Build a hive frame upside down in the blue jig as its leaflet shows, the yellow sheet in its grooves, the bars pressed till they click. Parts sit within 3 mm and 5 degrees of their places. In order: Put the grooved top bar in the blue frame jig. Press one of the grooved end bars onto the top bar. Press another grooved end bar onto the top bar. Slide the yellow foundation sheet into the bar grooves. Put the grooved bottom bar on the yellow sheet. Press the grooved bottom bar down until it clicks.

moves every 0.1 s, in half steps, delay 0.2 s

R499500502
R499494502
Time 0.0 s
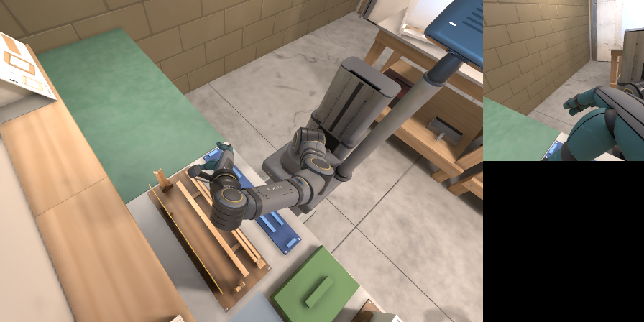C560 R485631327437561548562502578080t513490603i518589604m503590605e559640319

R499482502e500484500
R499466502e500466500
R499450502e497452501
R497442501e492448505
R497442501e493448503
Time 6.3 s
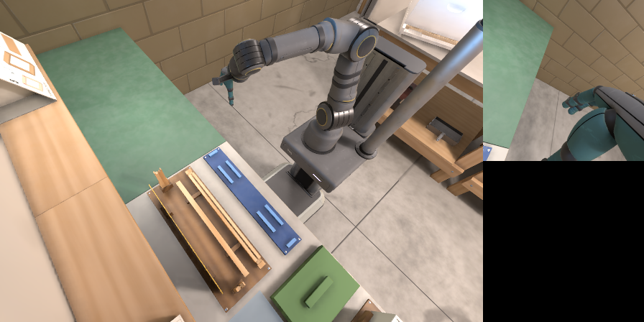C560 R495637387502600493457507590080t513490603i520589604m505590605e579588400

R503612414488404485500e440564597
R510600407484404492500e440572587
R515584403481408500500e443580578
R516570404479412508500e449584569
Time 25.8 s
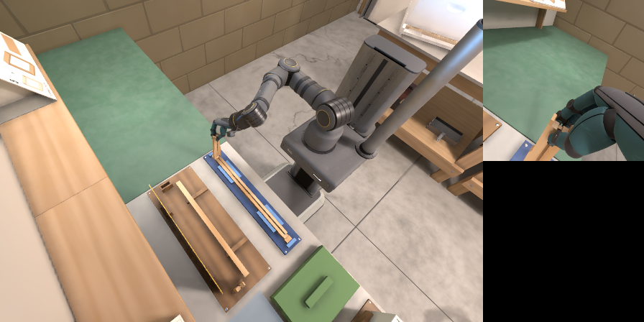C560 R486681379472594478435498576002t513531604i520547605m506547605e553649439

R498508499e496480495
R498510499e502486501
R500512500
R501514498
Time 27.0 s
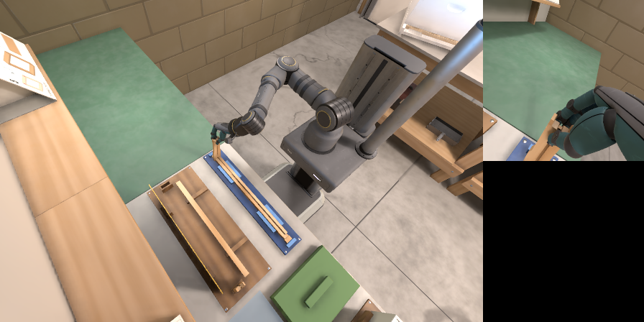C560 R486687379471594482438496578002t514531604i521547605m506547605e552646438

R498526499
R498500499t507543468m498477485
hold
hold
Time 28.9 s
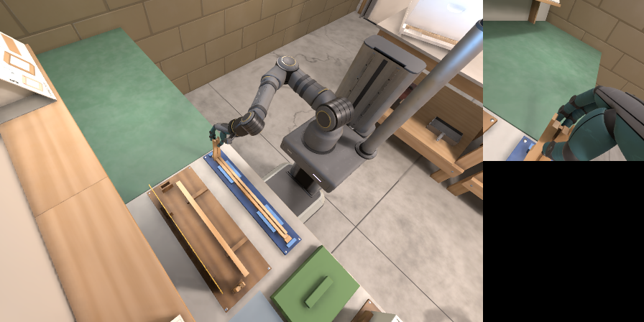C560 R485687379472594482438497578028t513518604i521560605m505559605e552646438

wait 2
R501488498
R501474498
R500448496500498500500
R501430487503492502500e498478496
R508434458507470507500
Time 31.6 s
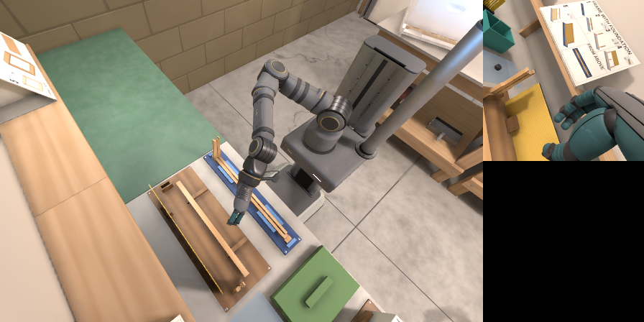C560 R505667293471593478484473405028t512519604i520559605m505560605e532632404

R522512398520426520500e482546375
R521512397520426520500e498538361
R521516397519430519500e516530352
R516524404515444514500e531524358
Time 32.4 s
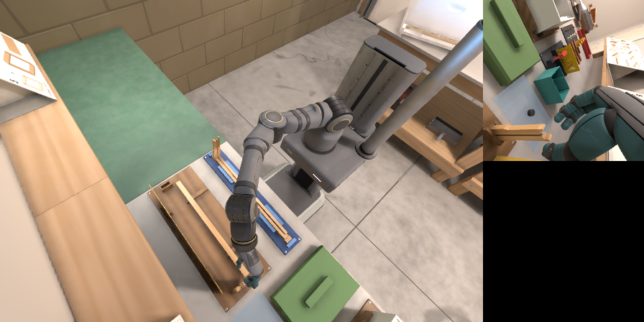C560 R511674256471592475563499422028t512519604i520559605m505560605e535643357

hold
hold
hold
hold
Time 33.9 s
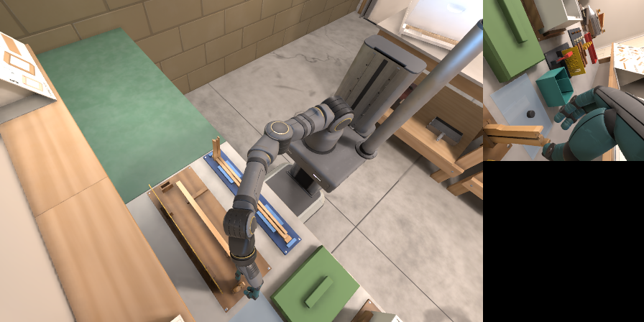C560 R511677253470592475564500423028t512519604i520559605m505560605e536644354

R499530494498502499500
R497540493
R494544494
R493538496
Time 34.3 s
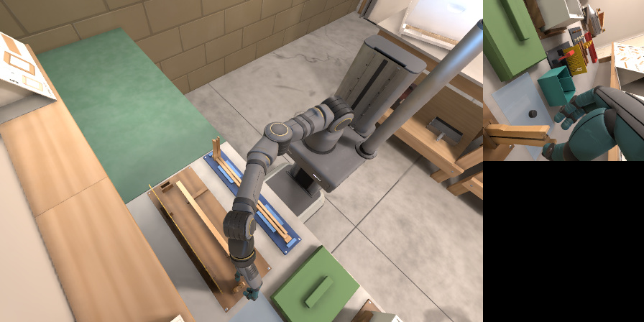C560 R511682252470592475564500423028t512519604i520559605m505560605e536646354

R494528498
R498516499
hold
hold
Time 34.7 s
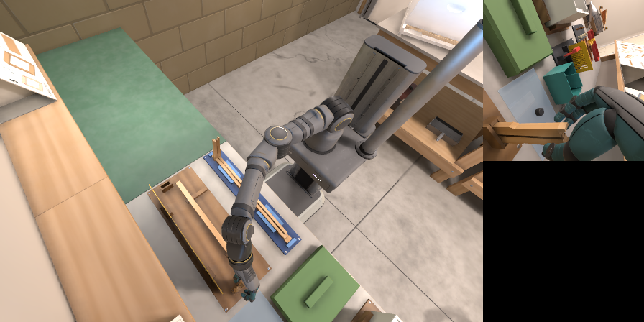C560 R510687251470592475564500423028t512519604i520559605m505560605e537648353

hold
R499498502t500503500i500497500m500497500
Rt500505500i500495500m500495500
Rt500505500i500495500m500495500
Rt500505500i500494500m500495500
Rt500504500i500494500m500495500
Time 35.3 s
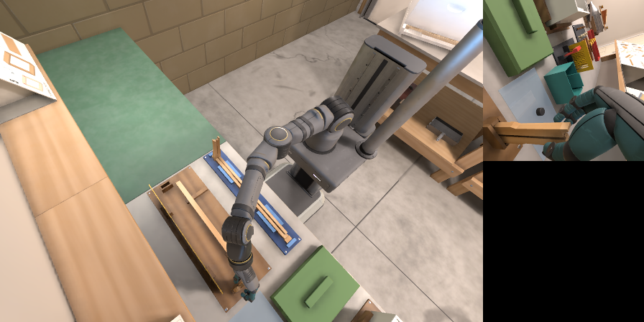C560 R510688251470592475564500423022t513522604i520556606m505556605e537649353

Rt500504500i500494500m500495500
Rt500504500i500494500m500495500
Rt500504500i500494500m500495500
Rt500504500i500494500m500495500
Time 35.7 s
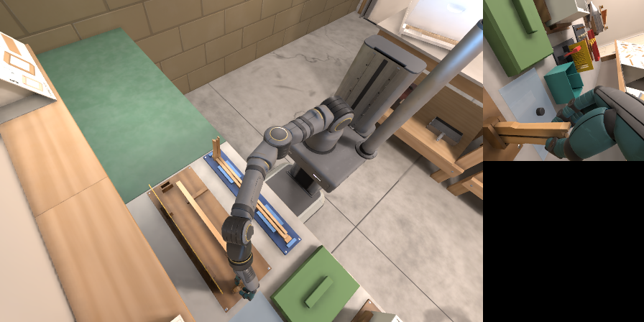C560 R510688251470592475564500423011t513526604i520549606m505551605e537649353

Rt500499500i500499499m500495500
Rt501510497i499494498m500496498
Rt504529487i496485493m499488493
Rt507543472i494478488m498482487
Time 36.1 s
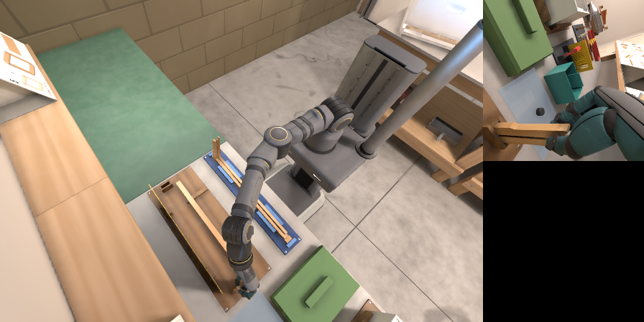C560 R510688251470592475564500423007t512526605i520546606m505546606e537649353

Rt508545468i495475485m498479485
Ri496473484
Rt507543469i494474485
hold
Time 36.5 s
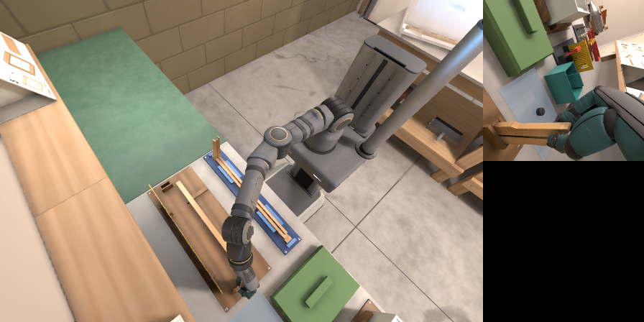C560 R510688251470592475564500423003t513530604i520546606m505545605e537649353

hold
R499490502
R499476502
R499452502
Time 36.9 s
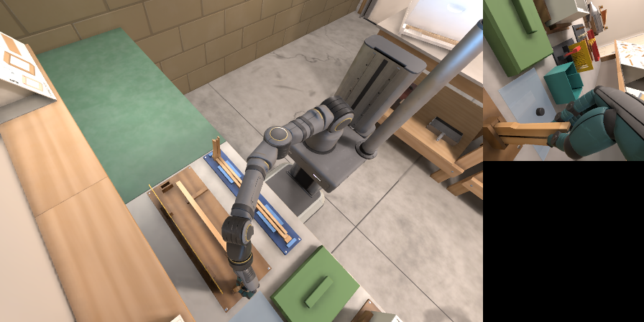C560 R510688251470592475564499423003t513530604i520545606m505545605e537649353

R504436505
R526440526500502500500e480476539
R555456552500504500500e460482581
R574476573500506500500e455484611
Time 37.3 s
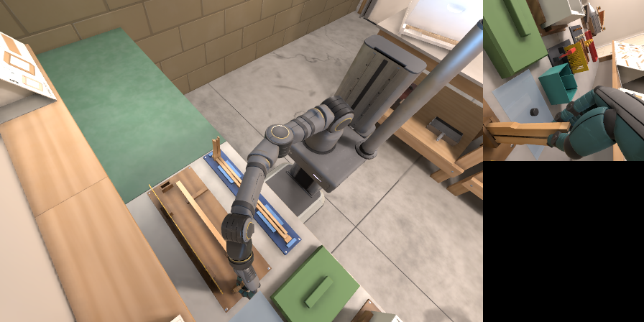C560 R510679251470592475564499423002t513530604i520545606m505546605e536644354

R587490584500506500500e464480612
R590500586501506498500
R592504587501506498500
R593504585501506498500e496468588
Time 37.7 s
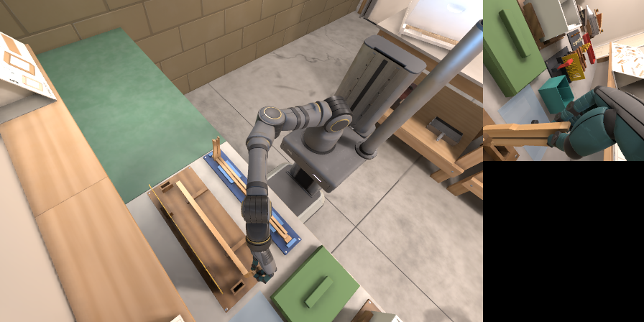C560 R524675264468592475560500420002t513530604i520545606m505546605e529640374

R593504585501506498500e502470582
R591502584501506498500e508472574
R586502581501506498500e512470567
R575512572501506498500e512476555
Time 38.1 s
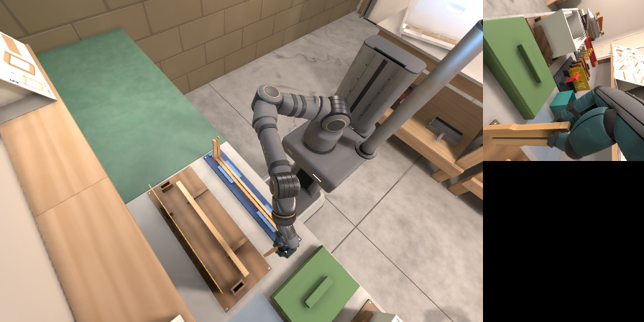C560 R541675280467591477557499418002t513530604i520545606m505546605e529634390

R559520557
R538526534
R516526515
R505516503501500498500
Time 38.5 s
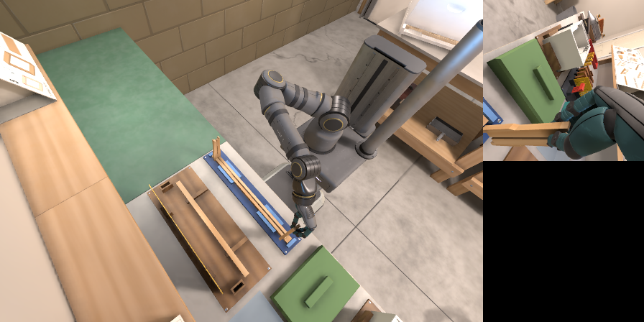C560 R554678292467592478554499416002t513530604i520545606m505546605e531630399

R500506500
hold
hold
hold
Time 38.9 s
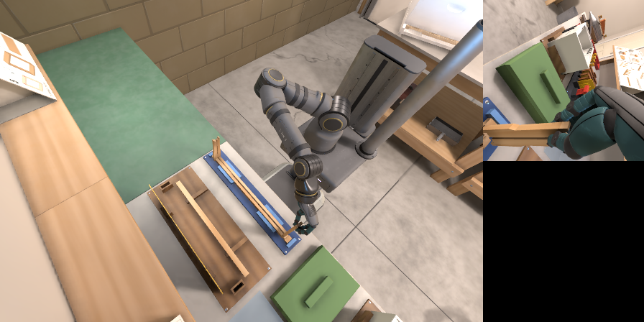C560 R556681293467592478554499416002t513530604i520545606m505546605e531631399

R500500500
R498500499
hold
R498500499
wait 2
R499500502500496500500
R497502501499490497500
R497502501499486494500
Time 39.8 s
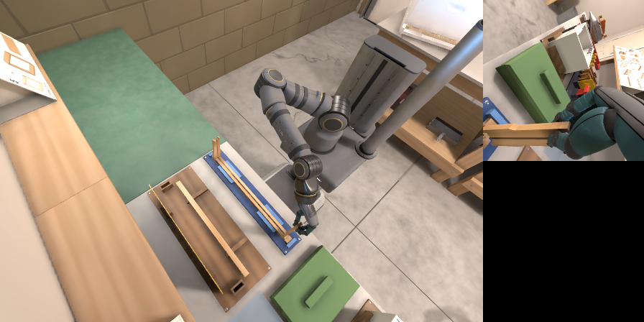C560 R556681293467592478554499416002t513530604i520545606m505546605e531631398

R497502501499482494500
R497504501498484496500
R499508502
R499510502
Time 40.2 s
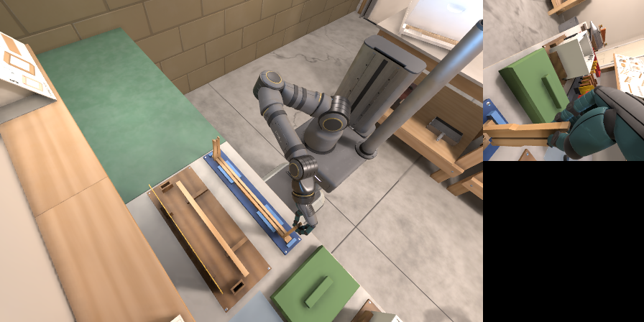C560 R555681293472593475562497422002t513530604i520545606m505546605e530636400

R500512500
R498514499
R500514500
R500512500
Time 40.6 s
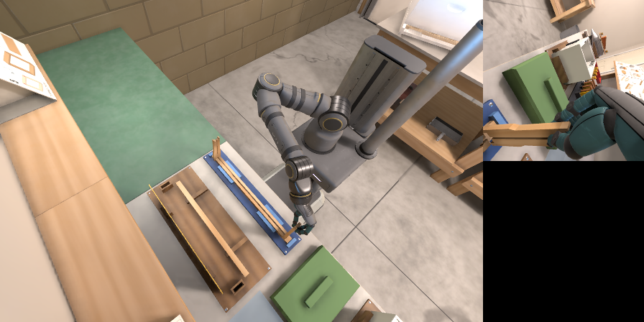C560 R555683293473592473564496423002t513530604i520545606m505546605e530637400

R500512500
R499512502
R499514502
R499512502
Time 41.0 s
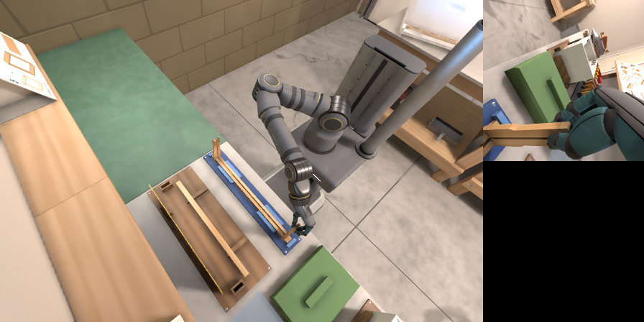C560 R555686293473592473564496423002t513530604i520545606m505546605e530637400

R498516499
R498520499
R498524499
R498500499
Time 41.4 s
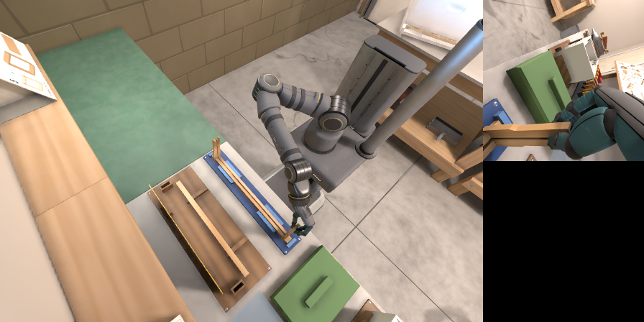C560 R555687293473592473564496423002t512530604i520545606m505546605e530637400

hold
hold
hold
hold
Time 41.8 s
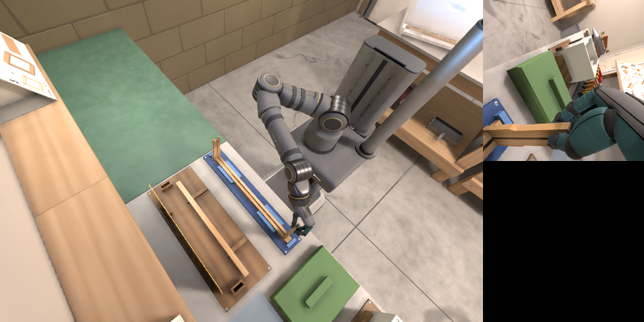C560 R555687293473592473564496423002t512530604i520545606m505545605e530637400

hold
Rt505536479i495481490m498483490
Rt501514495i498493497m499494497
Rt500499500i500501500m500501500
Rt500499500i500501500
Rt500499500i500502500m500502500
Rt500499500i500502500m500502500
Rt500496500i500507500m500506500
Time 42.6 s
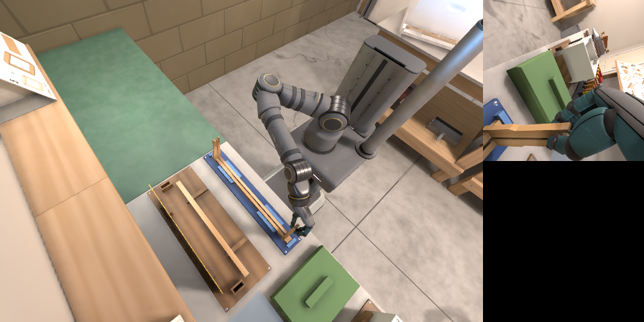C560 R555687293473592473564496423007t512527604i520547606m505547605e530637399

Rt501490499i500512499m500511500
Rm500510500
Rt500495500
hold
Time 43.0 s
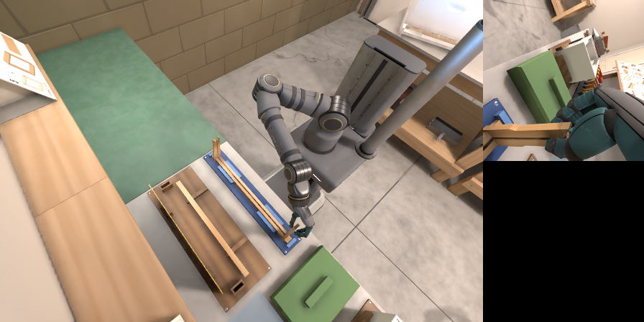C560 R555687293473592473564496423021t513521604i520555605m505555605e530637399

hold
hold
Rt500501500
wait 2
R499488502t500501500i500499500
R497472501t501512497i499495499m500495498
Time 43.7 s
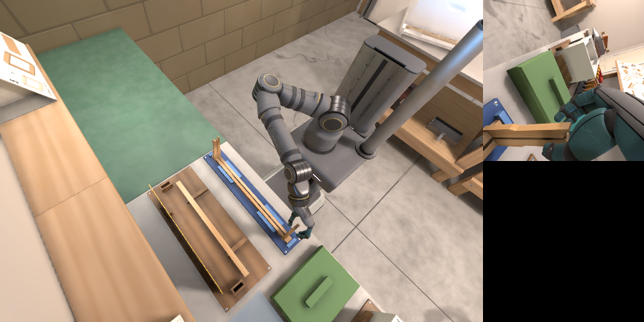C560 R555687293473592473564496423028t512519604i520560605m505559605e530637399

R493446500499504497500t500502500i500499500m500498500
R479428499499510494500t501508498i500497499m500496499
R444436495498528485500t502522492i499489497m499489496e505492515
R407458493497548475500t500502500i500499500m500499500e504500519
